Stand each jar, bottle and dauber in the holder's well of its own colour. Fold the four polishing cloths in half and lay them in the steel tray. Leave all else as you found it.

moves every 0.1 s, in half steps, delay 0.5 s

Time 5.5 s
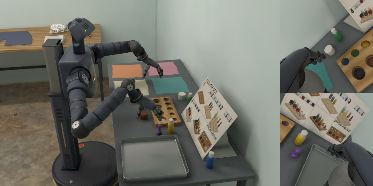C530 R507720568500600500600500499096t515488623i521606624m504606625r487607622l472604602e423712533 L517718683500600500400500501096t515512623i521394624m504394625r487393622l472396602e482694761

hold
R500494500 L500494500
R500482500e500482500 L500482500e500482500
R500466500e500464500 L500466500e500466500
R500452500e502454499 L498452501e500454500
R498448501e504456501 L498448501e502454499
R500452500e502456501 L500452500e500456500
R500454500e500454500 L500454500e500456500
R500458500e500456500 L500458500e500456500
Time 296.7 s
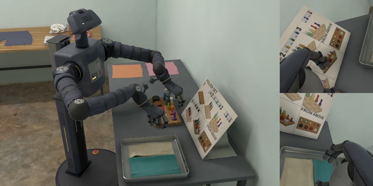C530 R523721558507600497594492466050t515514624i524579625m506579625r490541566l479540560e438668511 L547721607507600497417508556050t515486625i524421626m506421625r490460566l479461559e518689702

B500500587
R501500502 B500500588
B500500589
B500500589
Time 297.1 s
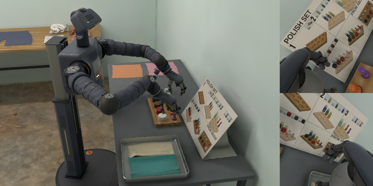C530 R539721589508600499599492490050t515514624i524579625m506579625r490541566l479540560e469668523 L552721643508600498406508534050t515486625i524421626m506421625r490460566l479461559e500689728

B500500589
B500500588
B500500588
B500500587
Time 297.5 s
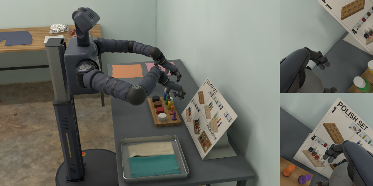C530 R549721627508600501598492516050t515514624i524579625m506579625r490541566l479540560e498668544 L547721681508600501401508509050t515486625i524421626m506421625r490460566l479461559e475689751

B500500585
B500500584
B500500582
B500500580
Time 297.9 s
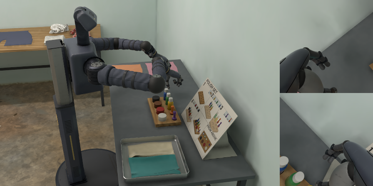C530 R548721665507600503591492541050t515514624i524579625m506579625r490541566l479540560e520668572 L532721717508600503402508483050t515486625i524421626m506421625r490460566l479461559e444689766

B500500577
B500500575
B500500572
R499498497 B500500569
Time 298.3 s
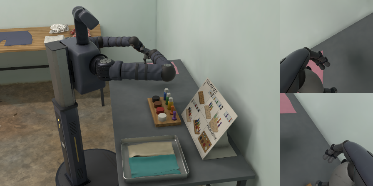C530 R538721700507600504577492563050t515514624i524579625m506579625r490541566l479540560e534668603 L509721747507600504409508459050t515486625i524421626m506421625r490460566l479461559e413689772

Re500490503 B500500566
L501500498 B500500563
B500500559
B500500554
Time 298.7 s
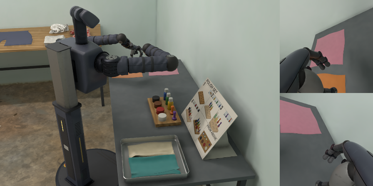C530 R522721729505600506562492578050t515514624i524579625m506579625r490541566l479540560e540668634 L483721768506600506421508440050t515486625i524421626m506421625r490460566l479461559e384689771

R501500499 B500500550
L502498499 B500500546
B500500542
B500500537
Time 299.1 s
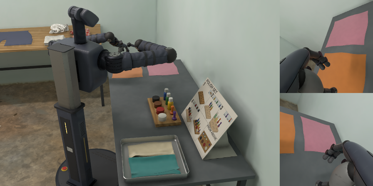C530 R504721750504600507546492589050t515514624i524579625m506579625r490541566l479540560e539668659 L458721781504600507434508426050t515486625i524421626m506421625r490460566l479461559e360689765

R502500499500502500500 B500500532
B500500527
L502500499 B500500523
B500500518
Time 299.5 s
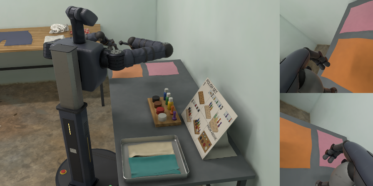C530 R488721763503600507533492594050t515514624i524579625m506579625r490541566l479540560e536668678 L439721787503600507445508417050t515486625i524421626m506421625r490460566l479461559e344689758

R502500499 L502500499 B500500513
B500500508
hold
hold
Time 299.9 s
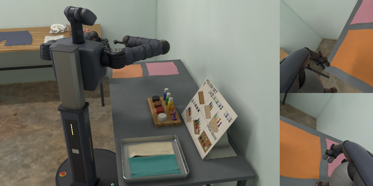C530 R478721769503600507526492596050t515514624i524579625m506579625r490541566l479540560e532668689 L427721790503600508452508413050t515486625i524421626m506421625r490460566l479461559e334689752

R501500502 L502500499
R508506507500498500500 L506506504500496500500
R514512515500494500500 L514514506500492500500
R524520526500490500500 L524524508500490500500
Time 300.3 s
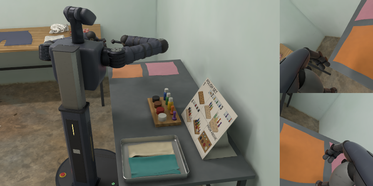C530 R474721771502600508523492597050t515514624i524579625m506579625r490541566l479540560e531668693 L423721790503600508454508411050t515486625i524421626m506421625r490460566l479461559e331689750

R534526534500488500500 L531532511500486500500
R539534541500486500500 L535538516500484500500
R539538545500482500500 L537542515500482500500
R537542546500482500500 L536546513500482500500
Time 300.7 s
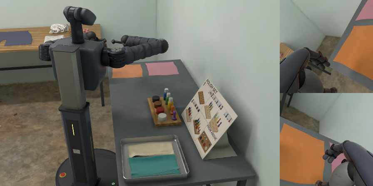C530 R476722773502600508521492597050t515514624i524579625m506579625r490541566l479540560e531669692 L424722791502600508457508410050t515486625i524421626m506421625r490460566l479461559e334690751

R535544545502482499500 L536548513500482500500
R528548546502482499500e489512514 L531550513502480499500
R525548548503482501500 L530552509502480499500
R522550547501480502500 L527552509500480500500e549518490
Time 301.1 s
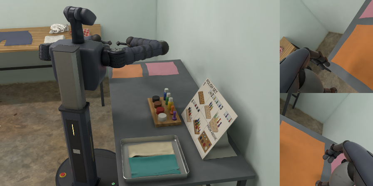C530 R483729781502600507510493599050t515514624i524579625m506579625r490541566l479540560e532672691 L431730794501600507467507406050t515486625i524421626m506421625r490460566l479461559e343694751

R520554544500480500500 L527552509500480500500e549514490
R519556542502482499500 L524554508502482499500
R517558536502484499500 L520556508502488499500
R513554525 L513550507500494500500
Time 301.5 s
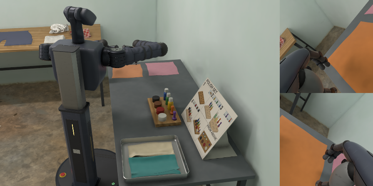C530 R490739792501600508497492600050t515514624i524579625m506579625r490541566l479540560e529675695 L438741796501600508481508402050t515486625i524421626m506421625r490460566l479461559e354699750

R507548514500496500500 L506544503
R503538505 L504530503
R501526502 L501520502
R500512500 L500510500
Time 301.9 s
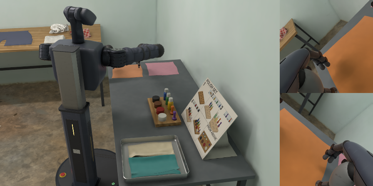C530 R494751800500600508483493598050t515514624i524579625m506579625r490541566l479540560e523681701 L444753798500600508493508401050t515486625i524421626m506421625r490460566l479461559e364703747

hold
hold
L500498500
hold
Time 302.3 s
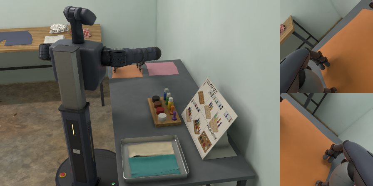C530 R495760802499600507481493598050t515514624i524579625m506579625r490541566l479540560e520686703 L445760799499600507494507400050t515486625i524421626m506421625r490460566l479461559e366706746

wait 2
L498498501
hold
R500500500
L500500500
hold
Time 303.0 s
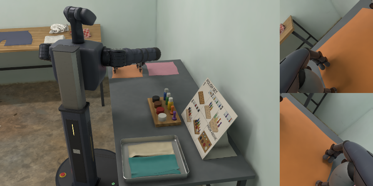C530 R495760802500600508481493598050t515514624i524579625m506579625r490541566l479540560e520686703 L444760799500600508494508400050t515486625i524421626m506421625r490460566l479461559e366706745

R500504500 L500504500
R500510500 L500508500
R500514500 L500508500
R500514500
hold
L501506502
R500512500t501501500
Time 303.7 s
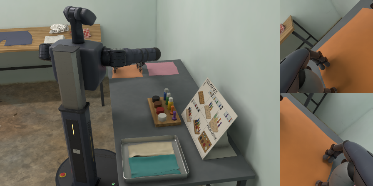C530 R495761803499600508481492598051t515514624i524579625m506579625r490541566l479540560e520687703 L444761799500600508494508400050t515486625i524421626m506421625r490460566l479461559e366706745

hold
R500510500t501502501 L499506503t501501500
hold
R501510502t501505500i500495500m500496500 L500506504t501494500i500505500m500505500
R500512504 L499506507t500495500
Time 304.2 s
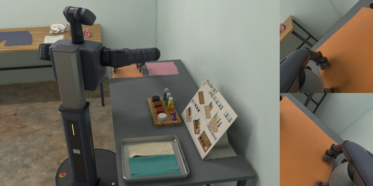C530 R495761803500600507481493598051t514514624i524579625m506579625r490541566l479540560e519687704 L445761799500600508494508400049t514485624i524421626m506421625r490460566l479461559e366706745

R500512509i500495500m500496501 L498506510i500506500m500505500
R499512512t500501500i500495500m500496501 L498506514t501500500i500506500m500505500
R498510514t500501500i500495500m500496500 L499506516i500506500m500505500
R498510514t500502500i500495500m500495500 L499508516i500506500m500505500
R500510513t500503500i500495500m500495500 L498508514t500498500i500506500m500505500
R500510513503500501500t500503500i500495500m500495500 L498508514t501497500i500506500m500505500
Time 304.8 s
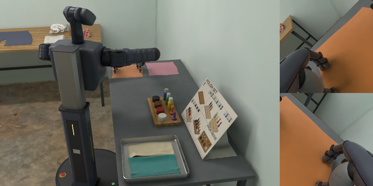C530 R495761803500600507481493598047t515513624i524574625m506575625r490541566l479540560e519687704 L444761800500600507494507400044t514485625i524426626m506426625r490460566l479461559e367706745

R501510515i500495500m500495500 L497508515t500497500i500506500m500505500
R501512515t500504500i500495500m500495500 L498508517t500497500i500507500m500505500
R500512513t500504500i500495500m500495500 L498508517t500496500i500507499m500505500
R498510514t499504500i500495500m500495500 L498508517t500497500i500507499m500505500
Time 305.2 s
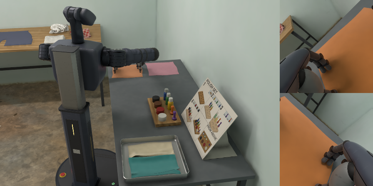C530 R495761805500600507481493598048t515506624i524568625m506569625r490541566l479540560e517688706 L444761802500600507494507400044t515491625i524434626m506432625r490460566l479461559e367706745

R499510516i500495500m500495500 L498508517i500506500m500505500
R499510516t499504500i500495500m500495500 L498508517t500496500m500505500
R498510514t499504500i500495500m500495500 L496508518t500495500i500505500m500505500
R500512513i500495500m500495500 L498508517i500506499m500505500
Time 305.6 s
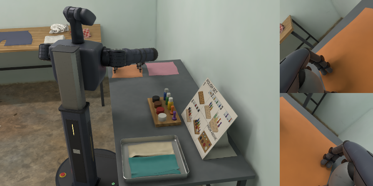C530 R495761807500600507482493598046t516502624i524562625m506563626r490541566l479540560e515688707 L444761803500600507494507400040t515495624i524442626m506438625r490460566l479461559e368705745

R499510512i500494500m500494500 L498508514m500505500
Rt499503500i500494499m500494499 Lm500505500
Ri500494498m500494499 L497506508m500505500
Rt499504500i499498499m500499499 Lt500492500i499502499m500501499
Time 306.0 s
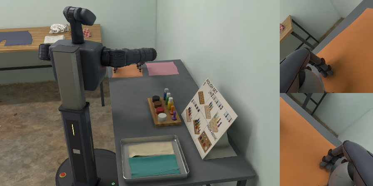C530 R495761809500600507482493598041t516501624i524556626m506557626r490541566l479540560e513689709 L444761806500600507494507400037t515498624i524448626m506444625r490460566l479461559e369705745

Rt499510501i499499500m500499499r500500499l500500499 Lt501483500i498505498m500505497r500499498l500500499
Rt499503500i500500501m500498500r500499500l500499500 Lt501475498i497508496m499508495r500500497l500500497
Rt499509501i500499500m500498500r500500499 Lt501473497i497507497m499509496
Rt500517501i499496498m500496498r500500497l500500498 Lt501478497m499508497r500500497l501500497
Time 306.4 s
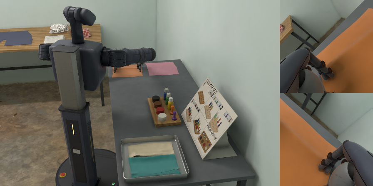C530 R494761810500600507482493598035t516499624i524548625m506549625r490541566l479540560e512689709 L444761807500600507494507400030t515497624i524453625m506451626r490460566l479461559e369705745

R504510503t500526500i498494497m499493496l501500497 L501506502t501487497r500500497
Rm499494496r500500497l501501497 Lt501488498l501499498
R500510504t500523499r500500497l501501497 L499504503t501488497i500505498r500500497l500500498
Rt499514499i502505503m501504504r500500503l500500503 Lt501488497l500500498
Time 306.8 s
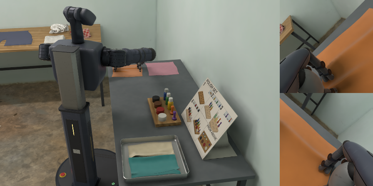C530 R494761810499600507482493598034t516499624i523547625m506547625r490540566l479539560e512689709 L444761807500600507494507400003t516477623i521460621m506458621r490460563l479461557e369705745

Rt500519497i501502501m501501502r499500502l500500502 Lt501488497r500499497l500500498
Rt500513499i501506502m501506503r499500504l500499503 Lt500488497i497504498l500499498
Rt501520498i499499500m500500499r499500500l500500499 Li497504498r499499498
R499510503t500505500i501502501m500503502r500500502l500500501 Lr499499499l500499499
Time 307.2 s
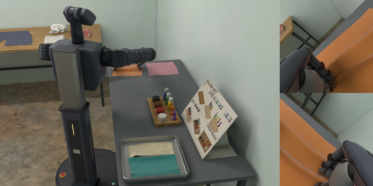C530 R495761810500600507482493598015t516512625i521541622m505541620r491540562l479540556e512689709 L444761807500600508494508400000t516472623i521458623m505460621r491460560l479460554e369705745

Rt501513498i500499500m500498500r501500500 Li498506497l500499499
Rt500506500i501501501m500503502r500500501 Lr500498499
Rt501515498i500499500m500498499r500500499l500500499
R499508503t500511499m500499500r499500500l501500500
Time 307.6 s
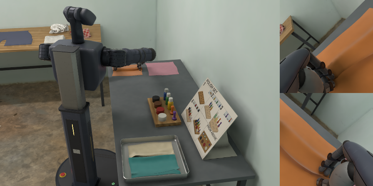C530 R495761810499600507482493598011t515520624i523546624m506546624r490540565l479539559e512689709 L444762807500600508494508400000t516471623i522457623m505460621r490459557l479459552e369705745

Rt501518496i499496498m499494497r500500498l500500498
Rt502522493i498494497m499493496r500500497l501500497
R499506503t502522493m499493496
Rr500500497l501501498
Rr500500497l501501498
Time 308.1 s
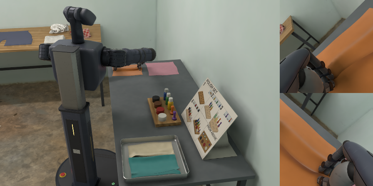C530 R495761810499600507482493598003t515527624i523545624m506545624r490540565l478539559e512690709 L444762807500600508494508400000t516471623i521456623m505460621r490457556l478458551e369705745

Rl500500498
Rt502521493r500501497l500500498
Rl500500498
Rr500501497l500501498
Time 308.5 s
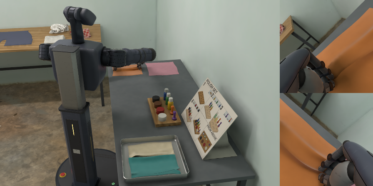C530 R495761810499600508482492598000t515530624i523544623m505544624r490540562l479539556e512690709 L444762807500600507494507400000t516471623i521456623m505460621r490457556l478458551e369705745

Rr500501498
Rl500501499
Rr500501499l500501499
hold
Rr499501499
hold
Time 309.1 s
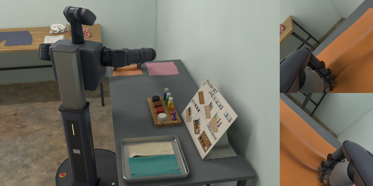C530 R495761810499600508482492598000t515530624i524544623m506544624r490542557l478541552e512690709 L444762807500600507494507400000t516471623i521456623m505460621r490457556l478458551e369705745

hold
Rr500501500
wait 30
R499502503 L501500502
R499498503 L501496502
R499492503 L501490502
R498484501 L501484502
R498478501 L502480499503500501500
R500478500 L504478498
R500478500502500499500 L502478499
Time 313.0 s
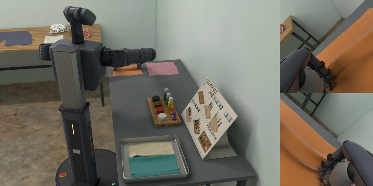C530 R495761810499600508481492598000t515531624i524544623m506544624r490543556l478542551e512689709 L444761807500600507494507400000t516471623i521457623m505460621r490457556l478458551e369705745

R500478500 L503478501
R500478500 L500478500
R500478500 L500478500
R498478501 L498478501
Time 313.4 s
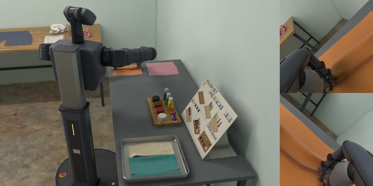C530 R494757811499600508481492598000t515531624i524544623m506544624r490543556l478542551e514688709 L444757807499600509494509401000t516470623i521457623m505460621r490457556l478458551e369704746

R498480501 L498480501
R501482502 L498482501
R499484503 L499484503
R498488501 L501488502502500499500
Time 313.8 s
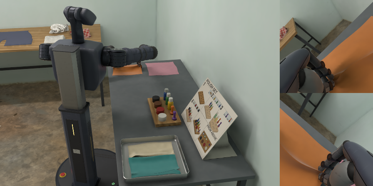C530 R495753811500600508481492598000t515531624i524544623m506544624r490543556l478542551e515685708 L445753807499600509494509401000t516470623i521457623m505460622r490457556l478458551e368702747

R497492499 L500492500
R500496500
hold
hold
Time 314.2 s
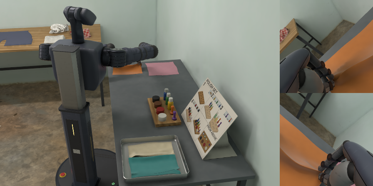C530 R494749811500600508481492598000t515531624i524544623m506544624r490543556l478542551e516683708 L444749808499600509494508401000t516470623i521457623m505460622r490457556l478458551e368700748

hold
hold
hold
hold
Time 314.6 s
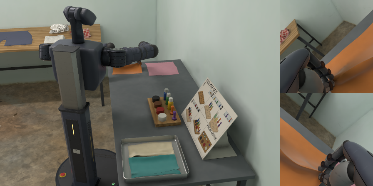C530 R494748811500600508481492598000t515531624i524544623m506544624r490543556l478542551e516683708 L444748808500600509494509401000t516470623i521457623m505460622r490457556l478458551e367700748

L499500498
hold
hold
L500500500
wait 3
R500490500 L500492500
R500480500501500502500 L500484500
R501468497e510478497 L500472500
R503460496 L499466498e498478510
R501450497 L499460498498500501500
R498448496 L497456499
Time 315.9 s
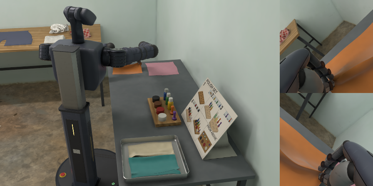C530 R494747811500600508481492598000t515531624i524544623m506544624r490543556l478542551e516683708 L444748808500600509494509401000t516470623i521457623m505460622r490457556l478458551e367700748

R495448494500502500500 L496456500
R488450490500504500500 L494454501
R477454487500506500500 L488456499500502500500
R471456483500508500500 L481460498500506500500
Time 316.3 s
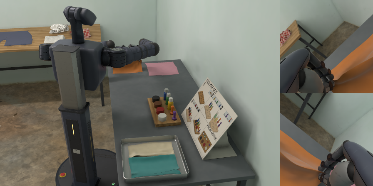C530 R494739811499600509482491598000t515531624i524544623m506544624r490543556l478542551e518678707 L444741808499600509494509401000t516470623i521457623m505460622r490457556l478458551e367696749

R468460481500508500500 L474462498500508500500
R465462480500510500500 L470464498500508500500
R462468479500510500500 L470468498500508500500
R461472477500512500500 L470470498500510500500
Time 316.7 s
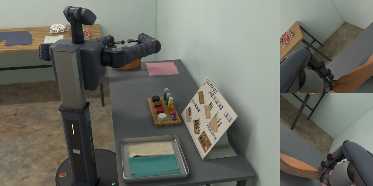C530 R492729809499600509484491598000t515531624i524544624m506544624r490543556l478542551e521672705 L443731807499600509494509401000t516470623i521457623m505460622r490457556l478458551e365693751

R459474476500512500500e498476501 L467470497500510500500
R456476476500512500500 L464472496500510500500e455484505
R456476476502512499500 L462474497500512500500
R456478476502512499500 L461476498500512500500
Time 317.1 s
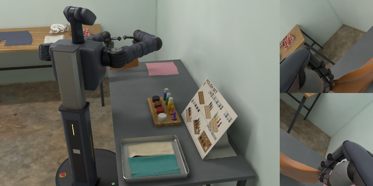C530 R485721805500600510491490599000t515531624i524544624m506544624r490543556l478542551e522667704 L437724807500600509488509401000t516470623i521457623m505460622r490457556l478458551e358690753

R456480476500512500500 L460480496500512500500
R453482475500512500500 L460480496502512499500
R453482475500512500500 L460482496502512499500
R456482476500512500500 L458482497500512500500
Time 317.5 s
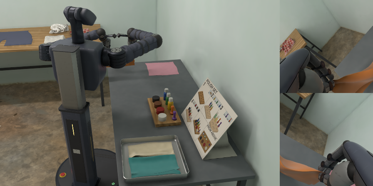C530 R476716800501599511500489599000t515531624i524544624m506544624r490543556l478542551e522663704 L430718806501600509480509402000t516470623i521457623m505460622r490457556l478458551e348688753

R456482476500512500500 L458480497498512501500
R454484476498512501500 L460480496500512500500
R453484475498512501500e473480521 L460482496500514500500
R453484475500512500500 L458484497500514500500
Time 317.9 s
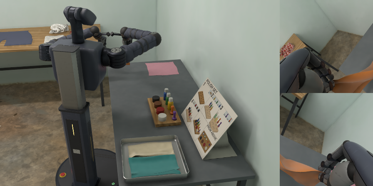C530 R466711794502599511510489599000t516531624i524544624m506544624r490543556l478542551e519660706 L421713806502599511471511405000t516470623i521457623m505460622r490457556l478458551e338687752

R453486475499512498500 L458484497500514500500
R454488476499512498500 L459484494500512500500
R452488477500512500500 L457484495500512500500
R452488477498512501500 L457486495498514501500
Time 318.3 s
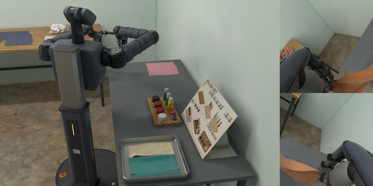C530 R457708789502599511519489598000t516531624i524544624m506544624r490543556l478542551e515657710 L412709805502599510462510408000t516470623i521457623m505460622r490457556l478458551e328686750

R451490476498512501500 L455486496498514501500
R451490476500512500500e459484521 L457488495500514500500e455490478
R451492476500512500500 L457490495499514498500e458486479
R451490476500512500500 L457488495499514498500e462490479
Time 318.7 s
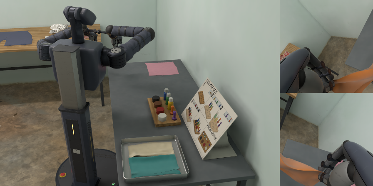C530 R447705784504599511527489596000t516531624i524544624m506544624r490543556l478542551e509655714 L403706804503599510454511412000t516470623i521457623m505460622r490457556l478458551e319685747

R452492477500512500500 L457488495500514500500
R454492476499512498500 L457492495500514500500
R458494479499510498500 L461494495500514500500
R464496483500508500500 L467494497500512500500
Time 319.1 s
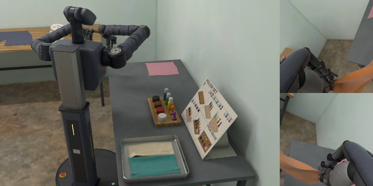C530 R436703778504599510536489593000t516531624i524544624m506544624r490543556l478542551e500652719 L394704803504599509445510417000t516470623i521457623m505460622r490457556l478458551e310682743

R474498489498508501500 L476496497498508501500
R485498492 L485498497498504501500
R494498497500502500500 L495498498500502500500
hold
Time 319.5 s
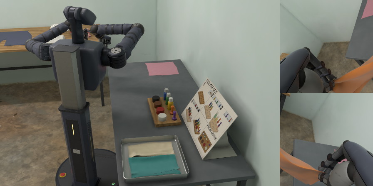C530 R427701774506599509544489589000t516531624i524544624m506544624r490543556l478542551e490650723 L385702802506599509436511424000t516470623i521457623m505460622r490457556l478458551e303681738

R499500498
L500500500
hold
hold
